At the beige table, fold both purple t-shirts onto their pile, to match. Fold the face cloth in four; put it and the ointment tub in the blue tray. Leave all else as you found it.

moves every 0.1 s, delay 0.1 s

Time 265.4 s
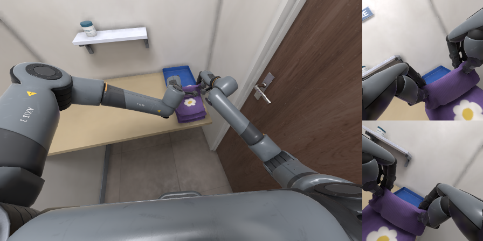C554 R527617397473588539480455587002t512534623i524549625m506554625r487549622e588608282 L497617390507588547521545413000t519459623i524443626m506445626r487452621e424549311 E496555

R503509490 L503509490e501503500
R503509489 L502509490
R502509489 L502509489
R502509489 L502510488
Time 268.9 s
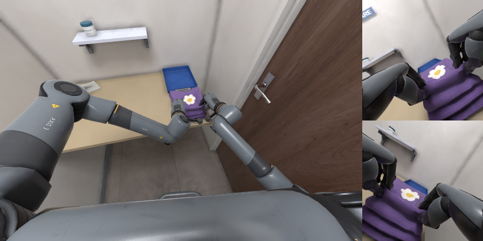C554 R532634375473588539480455587002t512533623i524549625m506554625r487549622e592615257 L502634368507588547521545413000t519459623i524443626m506445626r487452621e426560311 E496555

hold
R500500498500500500500
R500500499
hold
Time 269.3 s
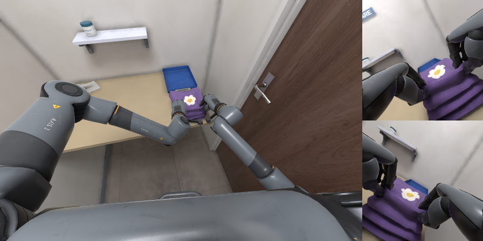C554 R533635374473588539479455587002t512533623i524549625m506554625r487549622e592614256 L502634367506588548521545413000t519459623i524443626m506445626r487452621e426560311 E496555

hold
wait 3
R500499500t510540480i498476488r500499499 L500499499e501496501
R500498499t507527489i499489495m500496496r499507500 L500498498t499495497i500506497m500500498r499492501
R501498499499500500500t505502498i501511500m500511499r499517501 L500498498499500500500t498512500i501491499m500488499r498479502
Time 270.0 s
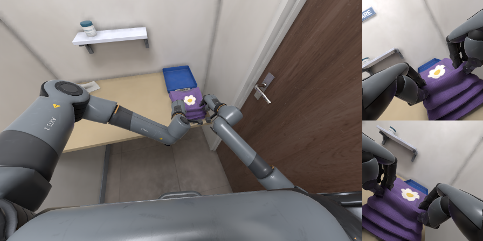C554 R533634374473588539479455587002t513533623i524549625m506554625r487550621e592614256 L502634367507588548520545413000t519459623i524443626m506444626r487452621e426560311 E496555

R501498499t504486500i502523500m500518499r498526501 Lt498522501i502480499m500481499r498477501
R501497499t504481501i502522500m500516500r498518500 L500498499499500500500t498523501m500482499r498479500
R500498499499500500500t502482501i502519499m500513500r499510498 L500498499499500500500t499514501i501489500m500490500r499490498
R500498499t500493500i501507499m500505500 L500498499499500500500t500505500i500498500
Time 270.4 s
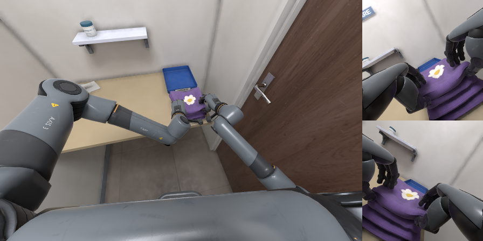C554 R533634374473588538479456587040t517518624i526574625m506574625r485574622e593614256 L502633366507589546521544413041t517482623i526424625m506424624r485425622e426559311 E496555

R500498499499500499500t500499500i500502500 L500498498499500499500
R501498499r500501500 Lt500499500
R500498499499500500500i500499500 L500499499499500500500
Ri500499500 L500499499
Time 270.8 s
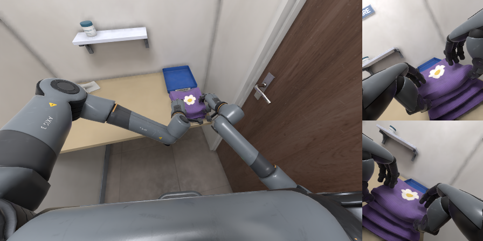C554 R533633373474589537479457588043t517517624i526576625m506576624r485576621e594613257 L502633366507589545521543412042t517483623i526425625m506424625r485424621e425558311 E496555

hold
hold
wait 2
R501496499499500500500 L500497499499500500500
R502493497498500499500 L500492497497500499500
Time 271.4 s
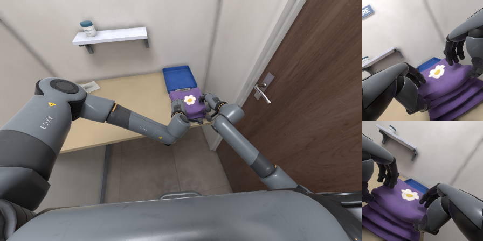C554 R533633373473589537479458588042t517517624i526576625m506576624r485576621e594613257 L502633366507589545521542412041t517482624i526425625m506424625r485424621e425558311 E496555

R503488496496500499500 L500487496496500499500
R504484495495500499500 L500484494495500499500
R503481495494500499500 L499482495494500499500e493485499
R503480496494500498500 L496481497494499499500e491483498
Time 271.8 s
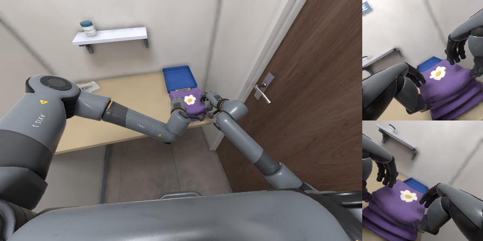C554 R534628372475591532478462590042t517517624i526576625m506576624r485576621e597611259 L502628364508591540521537410041t517482624i526425625m506424625r485424621e423555310 E496555

R501479498496500498500 L495481498495499500500e492483498
R499480498497500498500 L493481498496500500500
R499480498497501498500 L492482497496500501500
R499480498498501498500 L491482497496500501500
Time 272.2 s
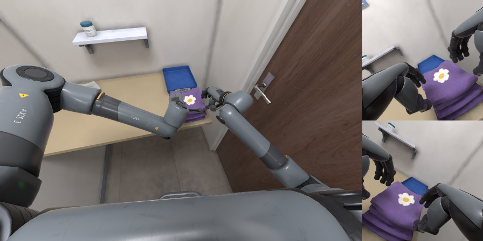C555 R535619370478594526478470593042t517517624i526576625m506576624r485576621e601607265 L500619362509594532522529407041t517482624i526425625m506424625r485424621e417547309 E496555

R498480498498500498500 L489483497496500501500
R498481499498500498500 L487483497496500501500
R497481499498500498500 L486484497496499501500
R497482498498500498500 L485485497497499501500e488484492
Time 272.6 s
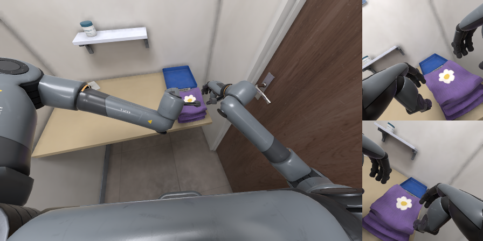C554 R534610369480595523478473594042t517517624i526576625m506576624r485576621e601605271 L495612360508596526522524405041t517482624i526425625m506424625r485424621e412541305 E496555

R496482498498500498500 L483485496497500501500
R496482498499501498500 L482485495496500500500
R495483497498501498500 L480486495496500500500
R494482497498500498500 L479486496496499501500
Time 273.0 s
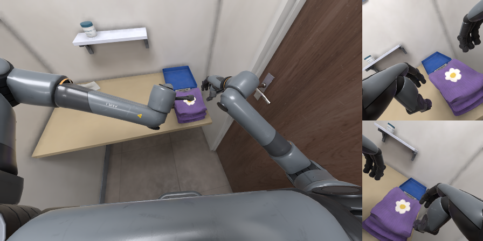C554 R533603368483596521478476594042t517517624i526576625m506576624r485576621e601602276 L487606358507597521523519404041t517482624i526425625m506424625r485424621e405536300 E496555

R493483498498500498500 L477487496496499501500
R494484498498500498500 L476489496496500501500
R493484497498500498500 L475489496496500501500e484486480
R492484497498500498500e498492517 L474489496496500501500
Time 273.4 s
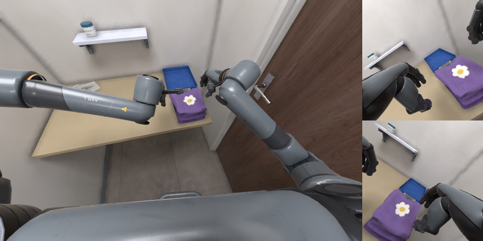C554 R531597367486597518477479595042t517517624i526576625m506576624r485576621e599600281 L479601356506598516523514404041t517482624i526425625m506424625r485424621e399533294 E496555

R492486497 L475491496497500501500
R493488498499501498500 L477493496497499501500
R495491498 L483495497
R496494499499500499500 L488497499498500500500
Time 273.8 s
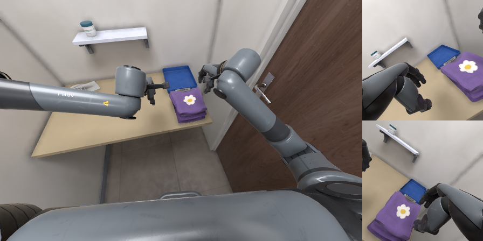C554 R528590366489598516477481596042t517517624i526576625m506576624r485576621e598597288 L468597355505599511523510403041t517482624i526425625m506424625r485424621e392528285 E496555

L494499499
L498499500
hold
hold
B501500501
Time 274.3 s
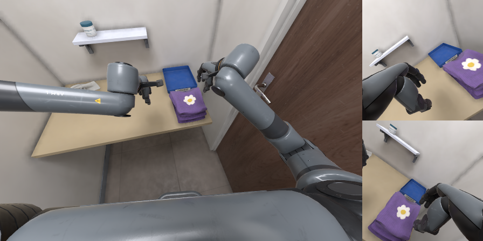C554 R527589366490598515477483596042t517517624i526576625m506576624r485576621e597596289 L465596354505599510523508403041t517482624i526425625m506424625r485424621e390527282 E496555

B506500507
B517500520
R499500502 B530501535
R497502505 L498503504 B542502549
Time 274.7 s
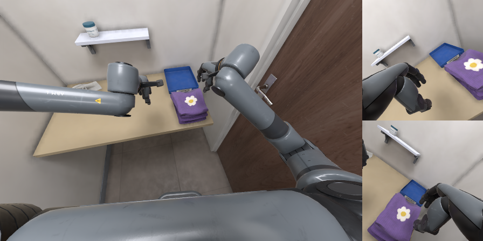C554 R526588366489598516477482596042t517517624i526576625m506576624r485576621e595596295 L465596355505599510523509403041t517482624i526425625m506424625r485424621e388527284 E496555

B550503558
L497502503 B557503564
B562504569
L499500499 B563504571
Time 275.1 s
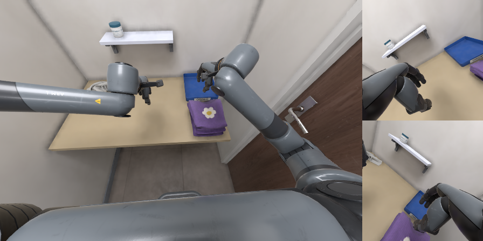C554 R526589366489598515477482596042t517517624i526576625m506576624r485576621e595596296 L465596354505599510523508403041t517482624i526425625m506424625r485424621e388527282 E496555

B563504571
R498500500 L498500500 B559504566
B553503560
B545503549
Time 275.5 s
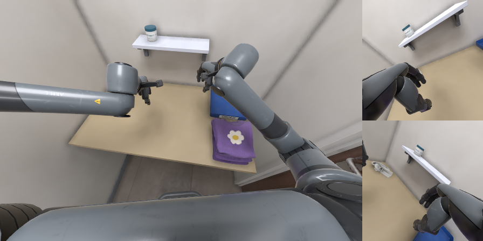C555 R526589366489598515477483596042t517517624i526576625m506576624r485576621e597596289 L464597354505599509523508403041t517482624i526425625m506424625r485424621e390527281 E496555

B535502536
R502498497 L502498497 B522501523
B509501508
R504498496 L503498496
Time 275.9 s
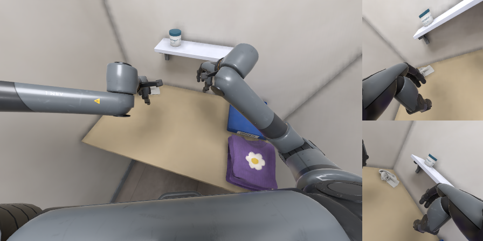C555 R526589366490598515477483596042t517517624i526576625m506576624r485576621e597596288 L465597354505599509523508403041t517482624i526425625m506424625r485424621e391527281 E496555

hold
L501499499
hold
R498501502
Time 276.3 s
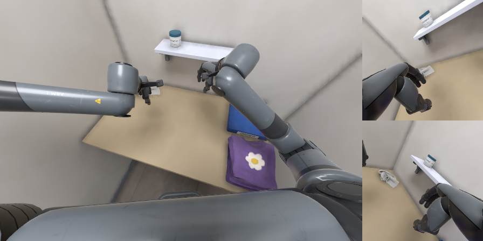C554 R527589366489598516477482596042t517517624i526576625m506576624r485576621e597596290 L465596354505599510523508403041t517482624i526425625m506424625r485424621e390527283 E496555

hold
hold
hold
hold
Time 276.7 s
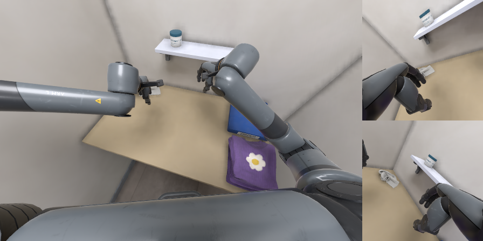C554 R527589366490598515477483596042t517517624i526576625m506576624r485576621e597596289 L465596354505599510523508403041t517482624i526425625m506424625r485424621e390527282 E496555

B500500500
Re511489501
Re522476503
Re526469503
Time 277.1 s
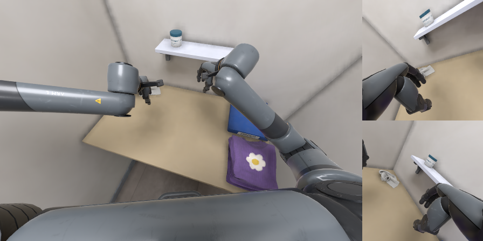C555 R527589366490598515477483596042t517517624i526576625m506576624r485576621e602591290 L465596354505599510523508403041t517482624i526425625m506424625r485424621e390527282 E496555

Re524467502
Re521466501
R499500500e519466501
Re515469501
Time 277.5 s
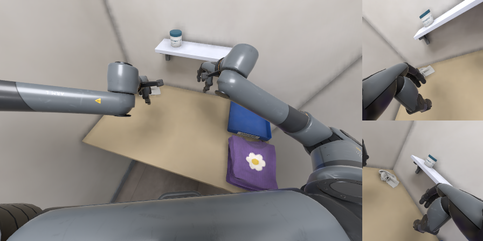C554 R526589366490598516477482596042t517517624i526576625m506576624r485576621e611577291 L465596354505599510523508403041t517482624i526425625m506424625r485424621e390528282 E496555

hold
hold
hold
hold
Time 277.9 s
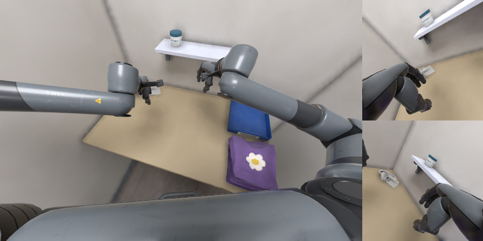C554 R526589366489598515477482596042t517517624i526576625m506576624r485576621e613573291 L465596354505599510523508403041t517482624i526425625m506424625r485424621e390527282 E496555

L500501500
Re501500501 L500504500e500504500
R500499500e501503502 L500508500e500508500
Re500506504 L500511500e500512500
Re499509504 L500514500e500515500
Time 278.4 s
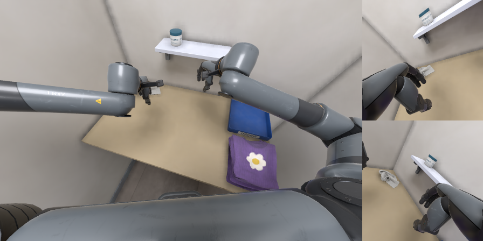C554 R526587366489598516477482596042t517517624i526576625m506576624r485576621e613572292 L465596354505599510523508403041t517482624i526425625m506424625r485424621e390527283 E496555

Re499510505 L500517500e500517500
R500499499e499511506 L500519500e500519500
Re499512506 L500519500e500520499
Re498512506 L500519500e500520499
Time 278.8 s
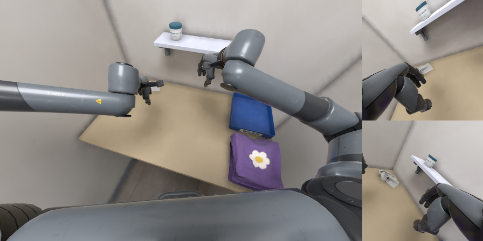C554 R526578366489598516477482596042t517517624i526576625m506576624r485576621e612569294 L465596354505599510523508403041t517482624i526425625m506424625r485424621e390528282 E496555

Re498511506 L500519499e500519500
R500500500e498510505 L500518499e500518500
Re498510505 L500517500e500517500
Re498509504 L500514500e500514500
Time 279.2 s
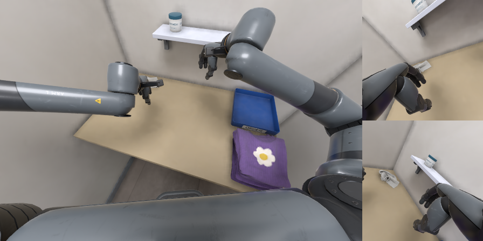C554 R526571366489598515477482596042t517517624i526576625m506576624r485576621e612565296 L465596354505599510523508403041t517482624i526425625m506424625r485424621e390527282 E496555

R500501500e498507503 L500510500e500511500
Re499504502 L500507500e500507500
Le500504500
hold
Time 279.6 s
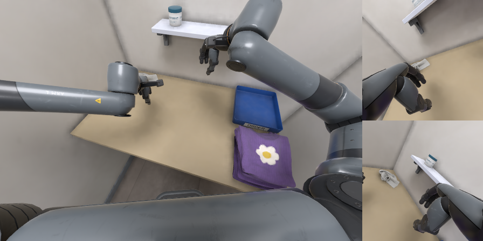C554 R526566366489598515477482596042t517517624i526576625m506576624r485576621e611563298 L465596354505599510523508403041t517482624i526425625m506424625r485424621e390527282 E496555

hold
hold
L498502504t500502500i500498500m500499500r500498500
L497503509500501500500m500498500
L495505514i500498500
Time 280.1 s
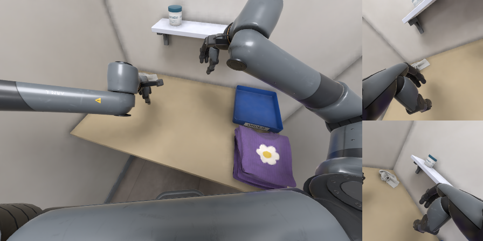C554 R526566366489598516477482596042t517517624i526576625m506576624r485576621e611563298 L464596355505599510523508403043t517483624i526424625m506423625r485423621e390528283 E496555

L493506519500502501500
L492507524500503501500
L492508527
L492509528500502500500e506503509
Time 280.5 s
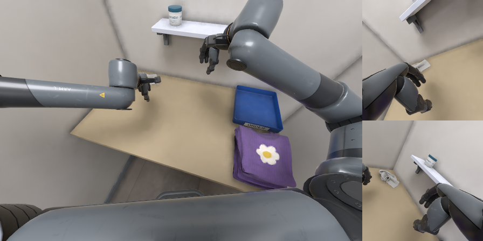C554 R526566366489598516477482596042t517517624i526576625m506576624r485576621e611563298 L462599363504599509520508402045t516484624i526422625m506422625r485422621e391529284 E496555

L492509528501503501500
L493509528501503501500
L494510528500502501500
L495509528500502501500
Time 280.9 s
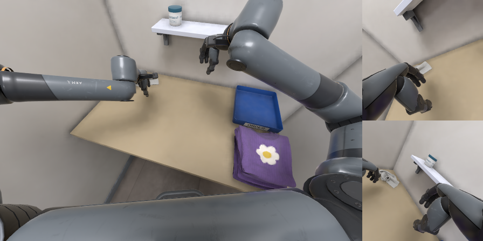C554 R526566366489598516477482596042t517517624i526576625m506576624r485576621e611563298 L458603376503600509516508402045t516484624i526422625m506422625r485422621e395532290 E496555

L495509528501503501500
L496509528501503500500e511505512
L497510528500502500500
L498509528500502501500
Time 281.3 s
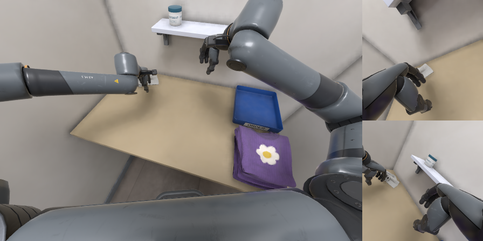C554 R526566366489598516477482596042t517517624i526576625m506576624r485576621e611563298 L456608389503600508512508401045t516484624i526422625m506422625r485422621e400535296 E496555

L499509529501502501500
L499509530501501501500
L499509531501501501500
L500508531e522510516
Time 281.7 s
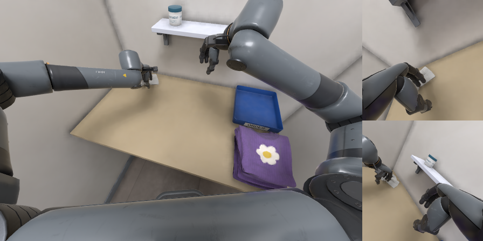C554 R526566366489598516477482596042t517517624i526576625m506576624r485576621e611563298 L455612401502600508509508401045t516484624i526422625m506422625r485422621e407539302 E496555

L500509531501501501500e524509515
L500509530501501501500
L501511528500501501500
L502513526500501501500
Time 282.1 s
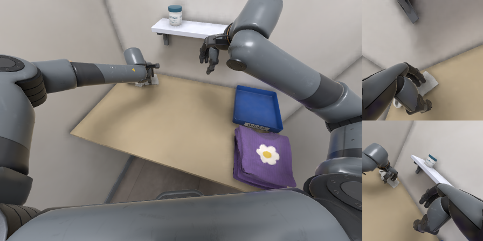C554 R526566366489598516477482596042t517517624i526576625m506576624r485576621e611563298 L455616415501600508507508401045t516484624i526422625m506422625r485422621e418544309 E496555

L503514522501501501500
L503516517501501501500
L503517513
L503515509
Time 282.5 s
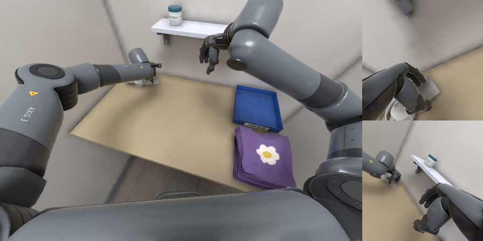C554 R526566366489598516477482596042t517517624i526576625m506576624r485576621e611563298 L456622423500600508506508400045t516484624i526422625m506422625r485422621e429552313 E496555

L502511506
hold
hold
hold
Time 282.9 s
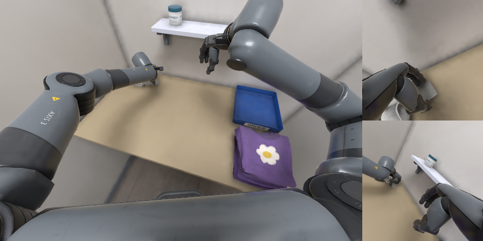C555 R526566366489598515477482596042t517517624i526576625m506576624r485576621e611563298 L457626425500600508506508400045t516484624i526422625m506422625r485422621e433555313 E496555

L500500500
L500501500
L500504500
L500506501
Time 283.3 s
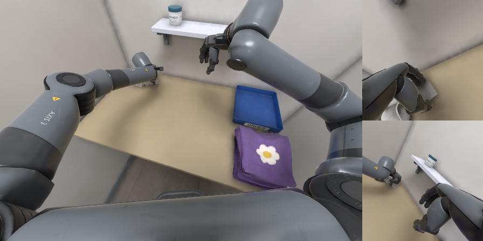C554 R526566366489598515477482596042t517517624i526576625m506576624r485576621e611563298 L457626425499600509506509401045t516484624i526422625m506422625r485422621e433556313 E496555

L500507501
L501507500
L500505500
L500503500
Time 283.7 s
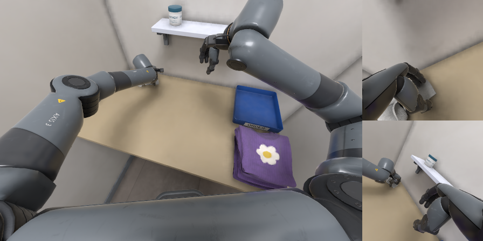C554 R526566366489598515477482596042t517517624i526576625m506576624r485576621e611563298 L457629426500600509506509401045t516484624i526422625m506422625r485422621e435558313 E496555

L500503500
L500503500
L500503500
hold
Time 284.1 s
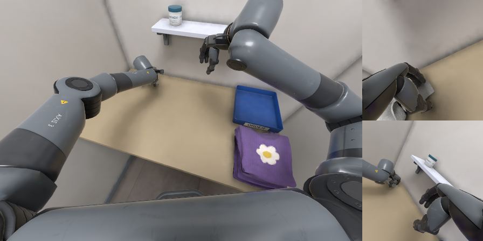C554 R526566366489598516477482596042t517517624i526576625m506576624r485576621e611563298 L457630426499600509506509401045t517484624i526422625m506422624r485422621e436559313 E496555

R500500500 L500503500
hold
L500504500
hold
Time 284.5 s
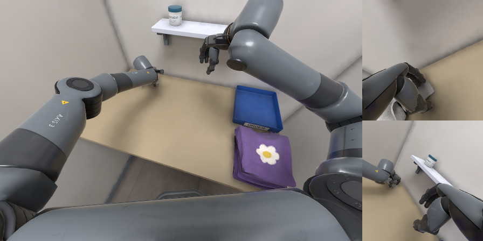C554 R526566366489598516477482596042t517517624i526576625m506576624r485576621e611563298 L457630426499600509506509401045t516484623i526422625m506422624r485422621e436559313 E496555

hold
Lt501501500m500501500
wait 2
Lt500495500i500505500m500505500r500505500
hold
Li499506500m500505500r500505500
Lt501496500i499506500m500505500r500505500
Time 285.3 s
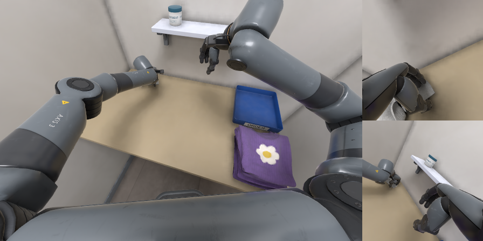C554 R527566366489598516477482596042t517517624i526576625m506576624r485576621e611563298 L457630426499600508506508401040t516483623i526426625m506426624r485426621e436559314 E496555

Lt500496500i499506500m500505500r500505500
Li499506500m500505500r500505500
Lt500495500i499506500m500505500r500505500
Li499506500m500505500r500505500
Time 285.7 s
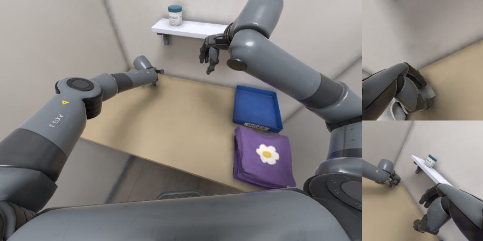C554 R527566366489598516477482596042t517517624i526576625m506576624r485576621e611563298 L457630426499600509506509401030t516480623i525434625m506432624r486432621e436559314 E496555

Lt501495500i499506500m500505500r500505500
Lt501495500i499507499m500505500r500505500
Lt500494500i499507499m500505500r500505500
L500504500t500494500i499506500m500505500r500505500
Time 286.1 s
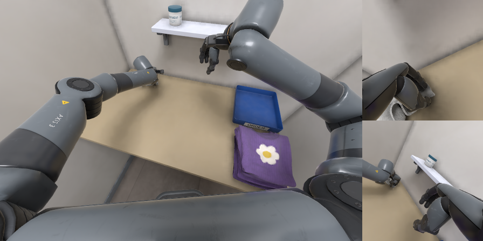C554 R527566366489598516477482596042t517517624i526576625m506576624r485576621e611563298 L457630426499600509506509401018t517475624i524442625m506438624r486439621e436559313 E496555

Lt500494500i500505500m500505500r500505500
Lt500494500i499506500m500505500r500505500
Lt500494500i499506499m500505500r500505500
Lt500493500i499506499m500505500r500505500
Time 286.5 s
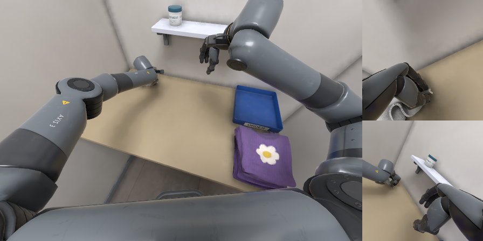C554 R526566366489598516477482596042t517517624i526576625m506576624r485576621e611563298 L457630426499600509506509401009t516471624i524447626m506443625r487444621e436559313 E496555

Lt501489497i499507498m500503499r501507500
Lt503473491i499515494m500507497
Lt505460481i498523488m500512494
Lt506456478i498524487m500512494
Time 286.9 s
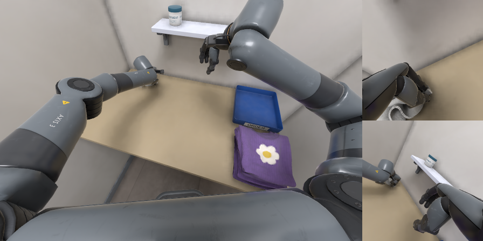C554 R526566366489598516477482596042t517517624i526576625m506576624r485576621e611563298 L457630426499600509506509401003t516469624i524452624m506447623r487451621e436559313 E496555

Li498524487
hold
Lt506458478
Lm500511495
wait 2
Lt506457478
hold
L499504499
hold
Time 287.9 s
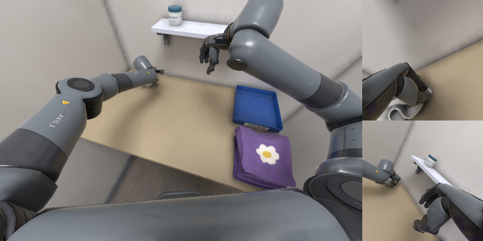C554 R526566366489598516477482596042t517517624i526576625m506576624r485576621e611563298 L457630426499600509506509401001t516467624i524450625m506448623r487452621e436559314 E496555

hold
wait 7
L499498498
L498495496
L496489493500501500500
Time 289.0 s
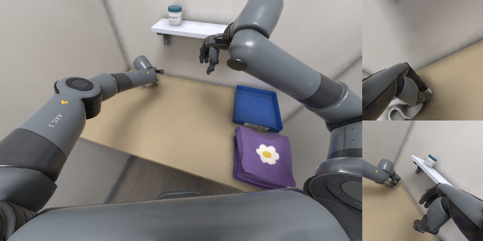C554 R526566366489598516477482596042t517517624i526576625m506576624r485576621e611563298 L457630426499600509506509401001t516467624i524450625m506448624r487452621e435558313 E496555

L495482490500502500500
L495476487500502499500
L496473485499503498500
L495473484499504497500
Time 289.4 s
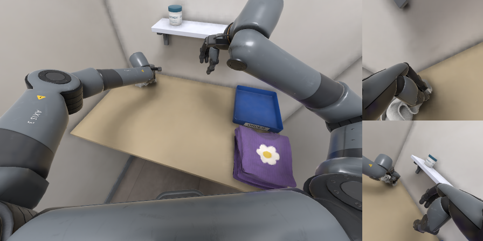C554 R527566366489598515477482596042t517517624i526576625m506576624r485576621e611563298 L455623422500600509504509400001t516467624i524450625m506448624r487452621e425552311 E496555

L495474483499505496500e473478488
L495475482499505495500e475477487
L495475481499505495500e476480486
L495475480499505495500
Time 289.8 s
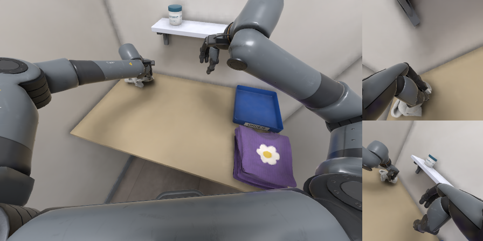C555 R527566366489598515477482596042t517517624i526576625m506576624r485576621e611563297 L453611414506599508497509400001t516467624i524450625m506448624r487452621e411541305 E496555

L495476479499505495500
L494476480499505495500
L494475480498505495500
L495476480498505495500
